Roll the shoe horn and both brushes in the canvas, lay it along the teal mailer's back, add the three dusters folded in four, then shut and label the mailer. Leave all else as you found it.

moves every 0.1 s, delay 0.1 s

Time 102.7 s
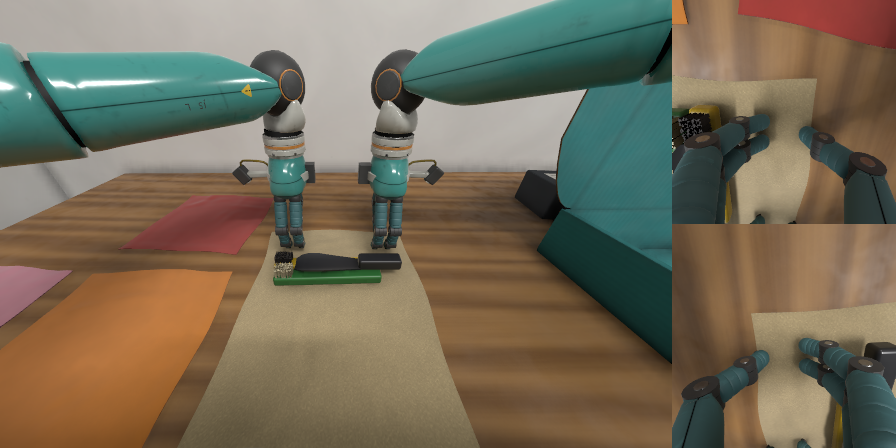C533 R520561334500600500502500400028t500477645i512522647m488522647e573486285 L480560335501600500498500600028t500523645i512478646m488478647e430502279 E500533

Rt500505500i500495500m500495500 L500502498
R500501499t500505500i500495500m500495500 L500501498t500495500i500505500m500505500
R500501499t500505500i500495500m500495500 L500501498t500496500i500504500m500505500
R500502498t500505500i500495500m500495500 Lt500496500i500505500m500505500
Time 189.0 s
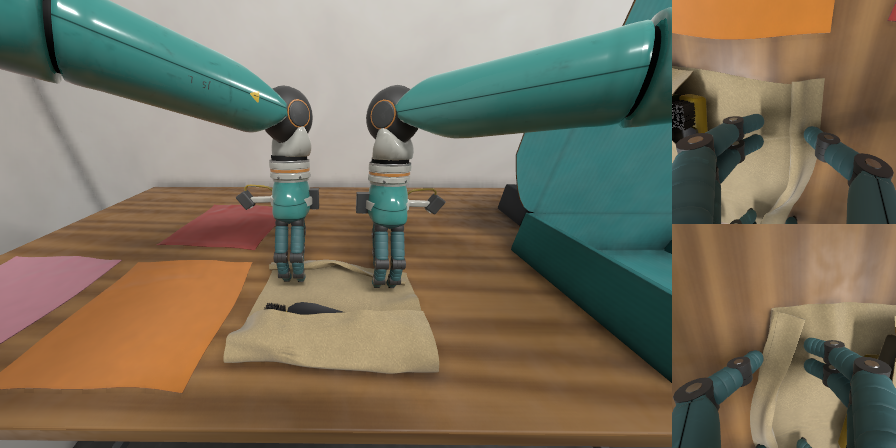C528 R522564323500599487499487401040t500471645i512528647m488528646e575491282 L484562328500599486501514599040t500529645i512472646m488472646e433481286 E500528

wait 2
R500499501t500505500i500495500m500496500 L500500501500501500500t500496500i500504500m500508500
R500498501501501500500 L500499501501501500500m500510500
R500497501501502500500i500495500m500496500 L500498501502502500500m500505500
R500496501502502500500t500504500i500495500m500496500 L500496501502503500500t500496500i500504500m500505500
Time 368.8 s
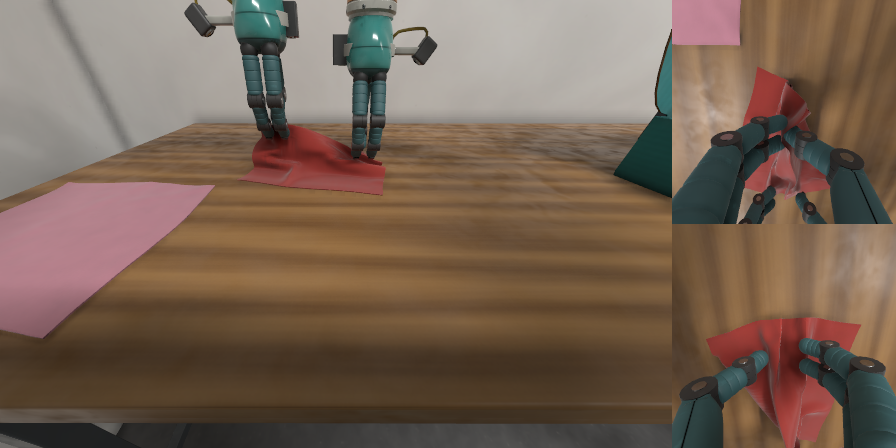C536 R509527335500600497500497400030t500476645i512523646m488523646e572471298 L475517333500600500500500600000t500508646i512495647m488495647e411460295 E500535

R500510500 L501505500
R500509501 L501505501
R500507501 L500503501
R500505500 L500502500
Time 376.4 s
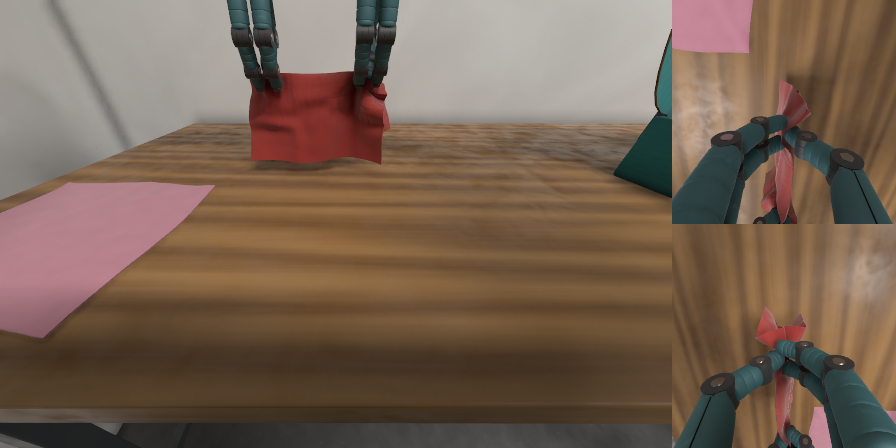C536 R509502331499600506499506400000t500492644i512500645m488504646e575460298 L475501332499600506500494600000t500508646i512495647m488495647e410451294 E500535

R500500500
hold
hold
hold
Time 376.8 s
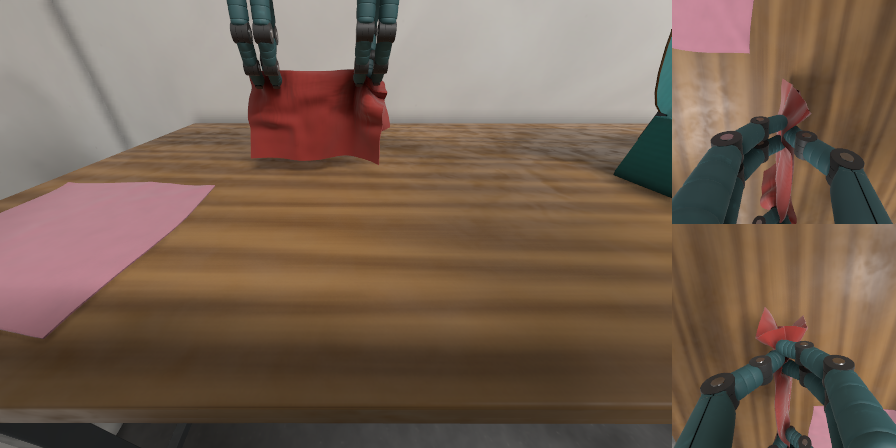C536 R509502331500600506499506400000t500492644i512500645m488504646e575460298 L475500333499600506500494600000t500508646i512495647m488495647e410451294 E500535

hold
hold
hold
hold
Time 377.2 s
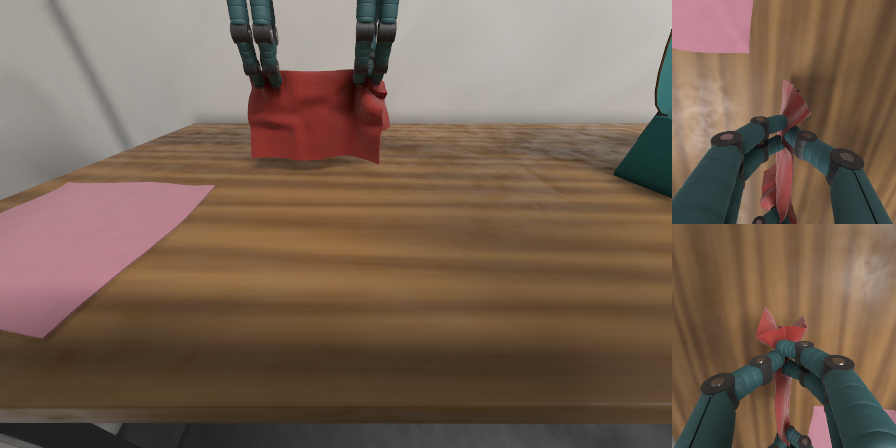C536 R509502331500600506499506400000t500492644i512500645m488504646e575460298 L475500333499600506500494600000t500508646i512495647m488495647e410451294 E500535

hold
hold
hold
hold
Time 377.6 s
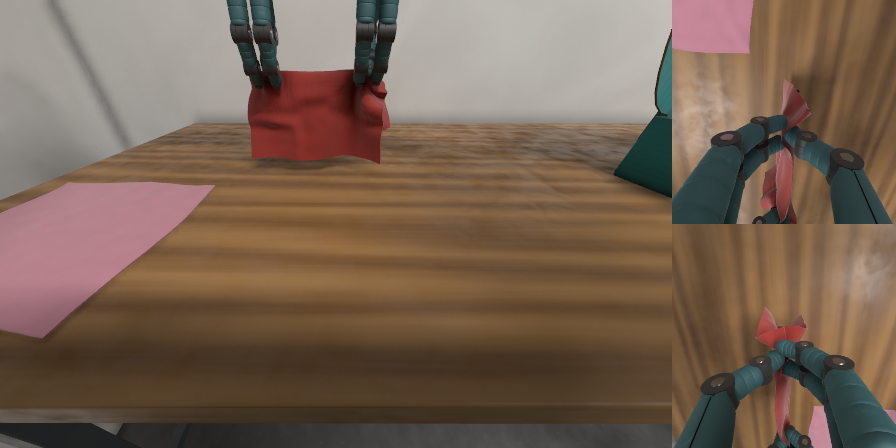C536 R509502331500600506499506400000t500492644i512500645m488504646e575460298 L475501333499600506500494600000t500508646i512495647m488495647e410451294 E500535

hold
hold
hold
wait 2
R500502500501500500500 L500502499501500499500
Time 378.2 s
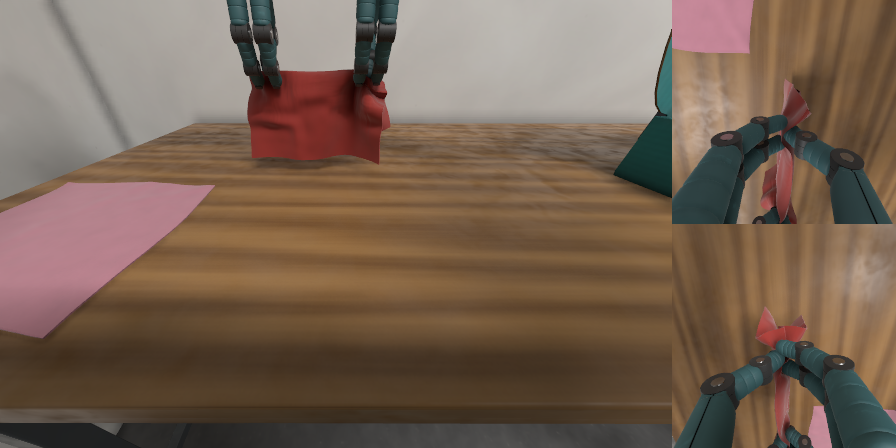C536 R509502331500600506499506400000t500492644i512500645m488504646e575460298 L475501333499600506500494600000t500508646i512495647m488495647e410451294 E500535

R500505500 L500505498502500499500
R500508498502500499500 L500507498
R500509497 L500508497502499500500
R500509496502500500500 L500509495503499500500
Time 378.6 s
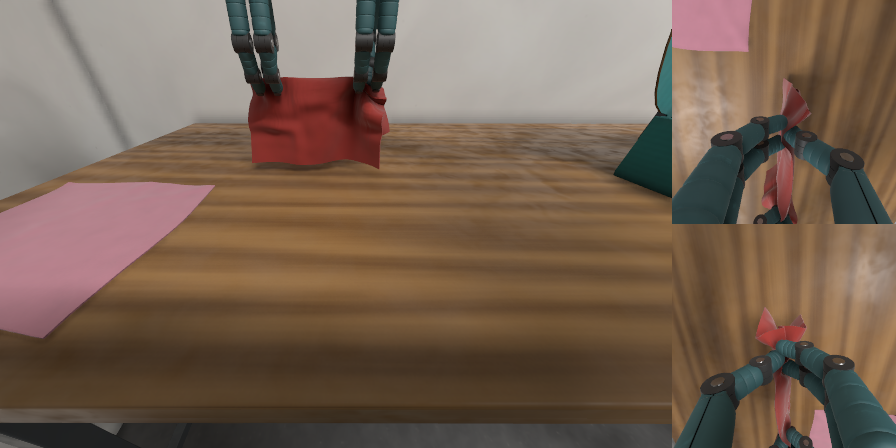C536 R509505331500600509500509400000t500492644i512500645m488504646e575461298 L475503332500600508500492600000t500508646i512495647m488495647e409452294 E500535

R500509495503500500500 L500508494503500500500
R500507492 L500506492
R501505490502500500500e505499499 L500504491501500499500
R500504487 L500503489502500499500
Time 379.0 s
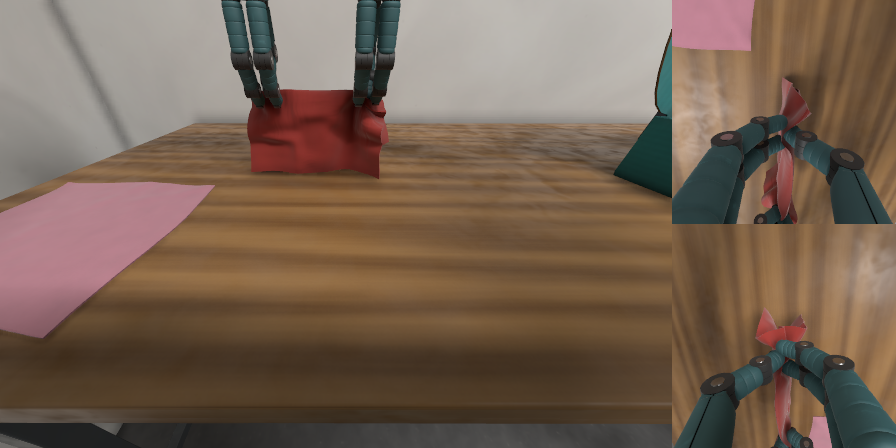C536 R509508327501599512500512401000t500492644i512500645m488504646e578463297 L475506328501599512500488599000t500508646i512495647m488495647e406454293 E500535

R500503486501500500500 L500503488
R500503486501500500500 L500503489501500500500e497496498
R500504487501500500500 L500504490501500500500e497497498
R500506489501500500500 L500504491501500500500
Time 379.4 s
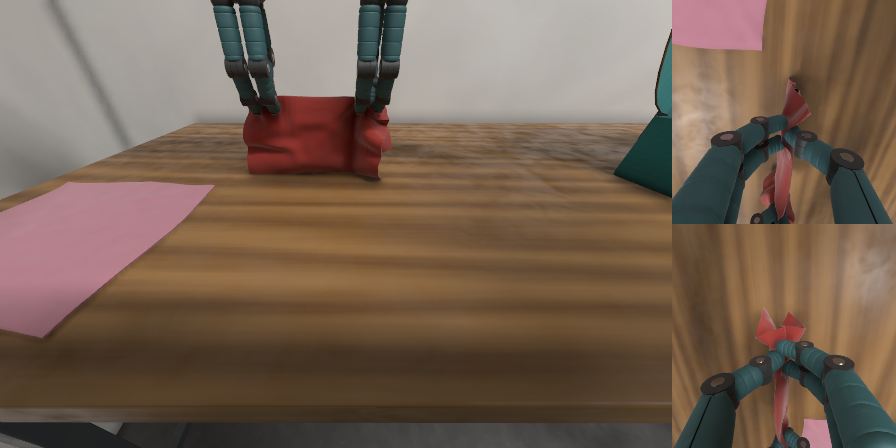C536 R509509321500599514500514401000t500492644i512500645m488504646e580463296 L475507324501599515500485599000t500508646i512495647m488495647e404453292 E500535

R500508490 L500505492
R500508491501500500500 L500504493501500500500
R500507493 L500504494
R500505494 L500503495
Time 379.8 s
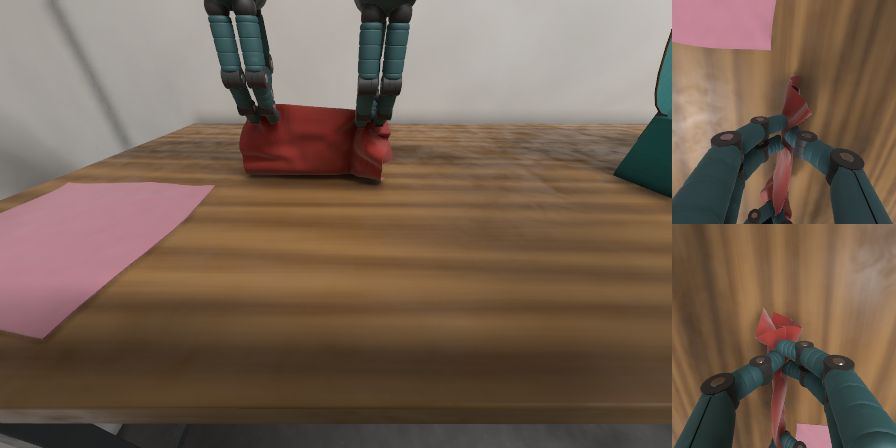C536 R509513317500599516500516401000t500492644i512500645m488504646e581465296 L475510320501599516500484599000t500508646i512495647m488495647e403454291 E500535

R500504496 L500502497
L500501499
hold
hold
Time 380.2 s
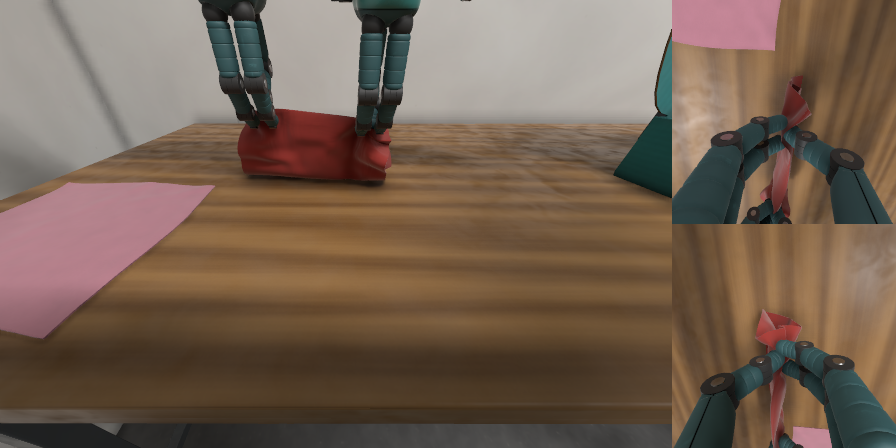C536 R509514316500599516500516401000t500492644i512500645m488504646e581466296 L475510320501599516500484599000t500508646i512495647m488495647e402455291 E500535

R499502500501500500500 L500502500501500501500
R499504500 L500505500
R500506499502500500500 L500508499501500500500
R500508499 L500509499502500500500
R499510498502500501500 L500510499503500500500
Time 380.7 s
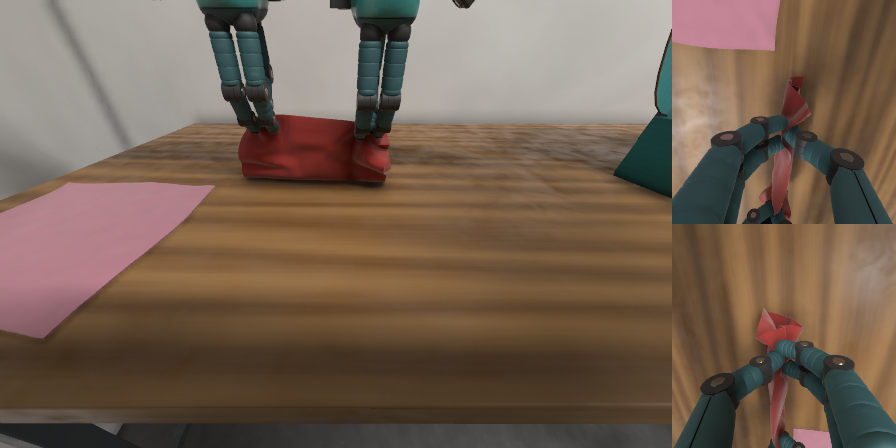C536 R508516316500598518500518402000t500492644i512500645m488504646e581467296 L475513319500598518500482598000t500508646i512495647m488495647e402456292 E500535

R499510497503499501500 L501511497502500500500
R500509495503500500500 L500510493502500500500
R500508494503500500500 L500509490503500500500
R500508492503500500500 L500508488503500500500
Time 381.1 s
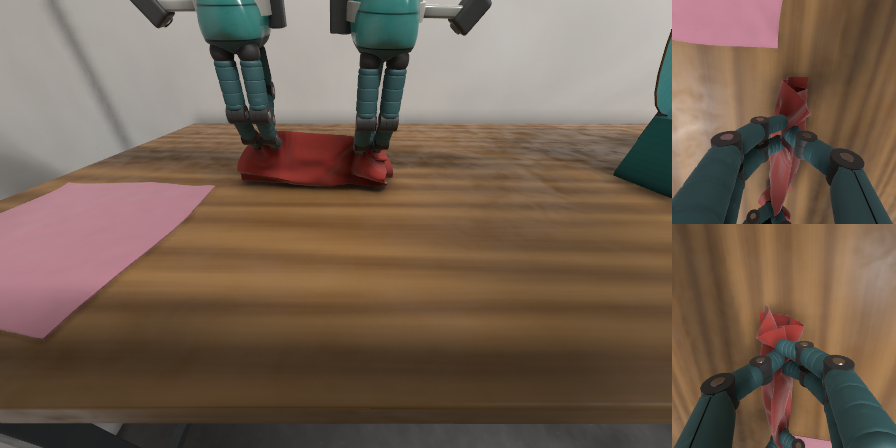C536 R508520314500598522500522402000t500492644i512500645m488504646e582470295 L475517317500598522500478598000t500508646i512495647m488495647e402458291 E500535

R501508492503500500500 L500509488503500500500
R500508493 L500509489
R500508493502500500500 L500510490502500500500
R500508494503500500500 L500510491
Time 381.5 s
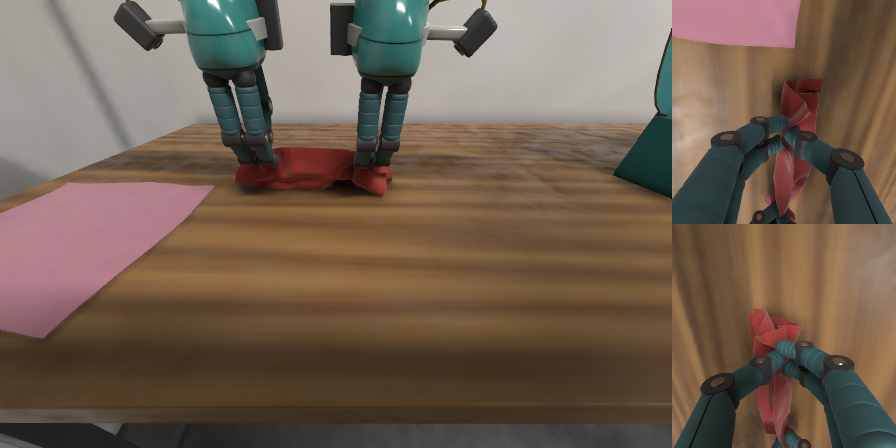C536 R508524311500597525500525403000t500492644i512500645m488504646e582472295 L475521313500597525500475597000t500508646i512495647m488495647e401461291 E500535

R500509494 L500511491502500500500
R500509494502500500500 L500510493502500500500
R500507495 L500508495502500500500
R500505497501500500500 L499506496
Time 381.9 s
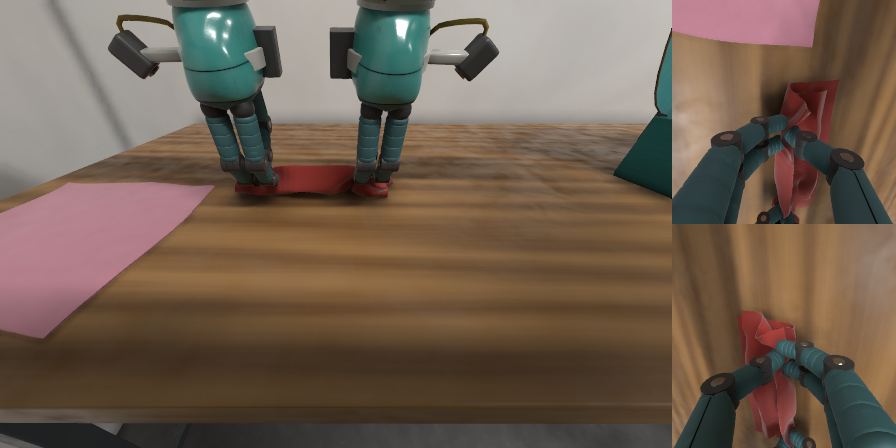C536 R508527309500596529500529404000t500492644i512500645m488504646e582474294 L475525310500596528500472596000t500508646i512495647m488495647e401463291 E500535

R500504498 L499505497
L500503499501500500500
hold
hold
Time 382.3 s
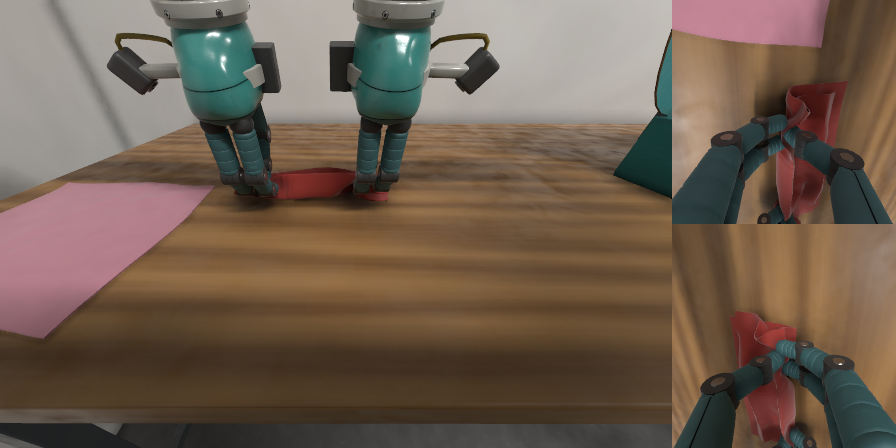C536 R508529308500596529500529404000t500492644i512500645m488504646e582475294 L475527308500595530500470595000t500508646i512495647m488495647e401465291 E500535

hold
R500500499t500517490i500488493m500486492 L500500498t500478487i500516491m500516491
R500500497t500504496i500502498m500499497 L500500497t500493494i500502496m500502496
R500500495t500489500i500518501m500514500 L500500495t500510499i500487499m500487499
R500501494t500483502i500520502m500519501 L500500494t500517500i500481500m500481500
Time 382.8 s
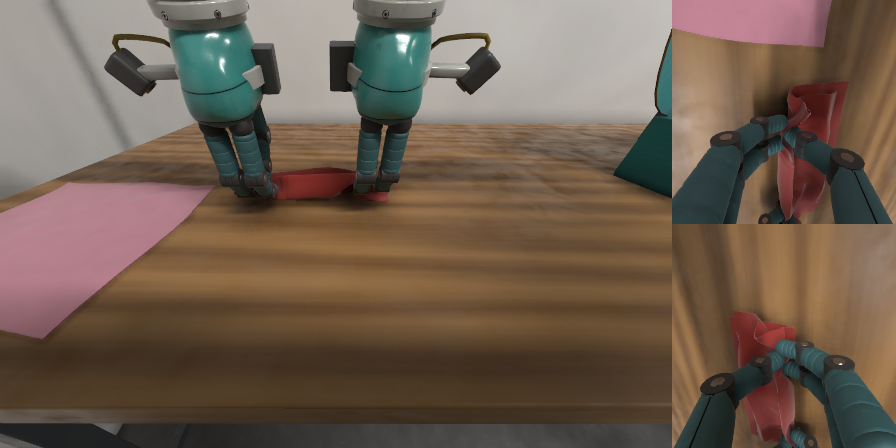C536 R508529307500596529500529404000t500492643i512502644m488505645e582475294 L475527307500595530500470595000t500508645i512494646m488495646e401465291 E500535

R500501493t500480503i500524502m500521502 L500500493t500520501i500479501m500479501
R500500493t500489502i500513501m500512501 L500500494t500512501i500488501m500488501e501496501
R500500495t500496500i500506500m500504500 L500500495t500504500i500496500e501496501
R500500497 L500499496m500500501
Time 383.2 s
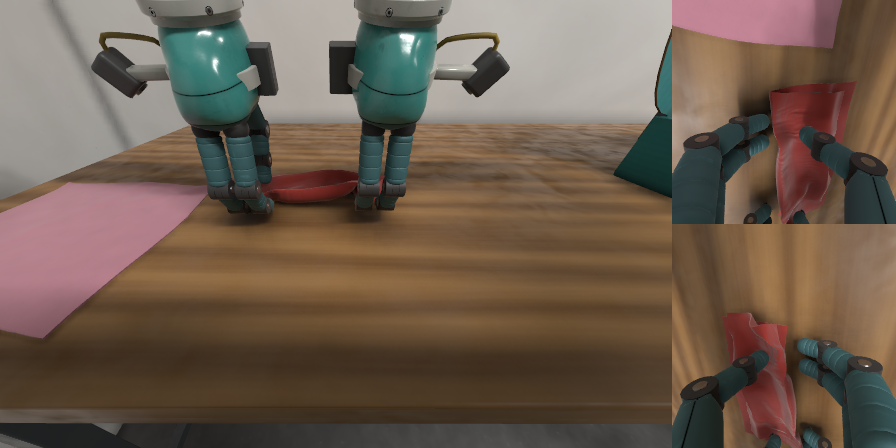C536 R508529304500596529500529404032t500475645i512523646m488524646e582476294 L475527305500595530500470595032t500526645i512476646m488476646e401464291 E500535

R500499498t500501500 Lt500499500
Lm500501500
R500500500
hold
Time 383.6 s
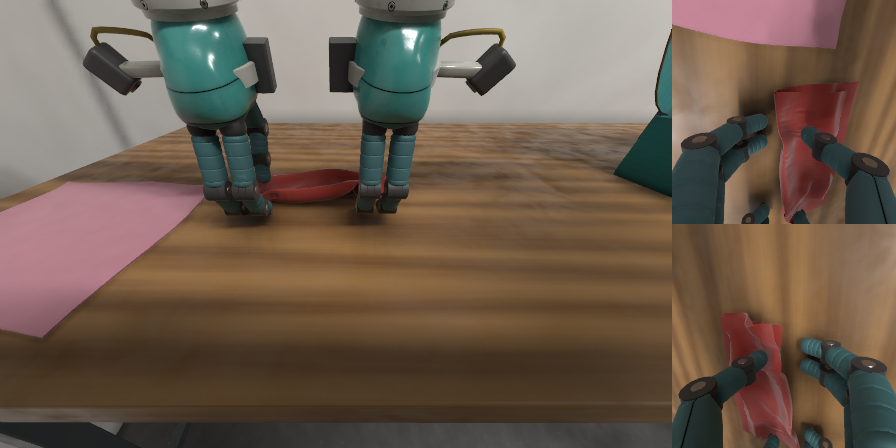C536 R508528303500596529500529404032t500475645i512524646m488524646e582476294 L475527304500595530500470595032t500525645i512476646m488476646e401464291 E500535

hold
R500500499 L500501498499500500500
R500500498499500500500 L500501497498500500500
R500501496497500500500 L500501495496500500500
R500501495495500500500 L500501494495500500500
R500500495494500500500 L500500494495500500500
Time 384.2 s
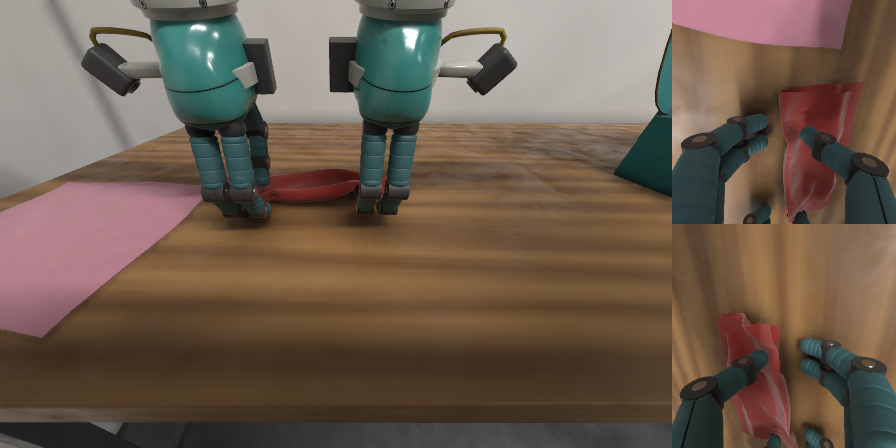C536 R508529302500596526500526404032t500475645i512524646m488524646e582476294 L475527302500597526500474597032t500525645i512476646m488476646e401464291 E500535

R500500495494501500500 L500500493494500500500
R500499494494501500500 L500499493493500500500
R500498493494500500500 L500498493494500500500
R500495493494499499500 L500495493494500500500
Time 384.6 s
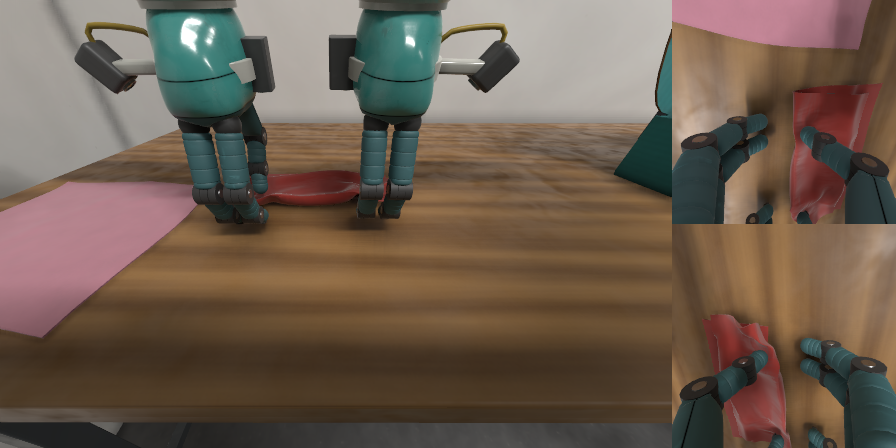C536 R508528299500598517499517402032t500475645i512524646m488524646e582476294 L475527299500599517500483599032t500525645i512476646m488476646e401464291 E500535

R500492494494500499500 L499491494493500501500
R500489498494500500500 L499489498493500501500
R500489501493500500500 L498488501494500500500
R500489504494500500500 L496488504495500500500
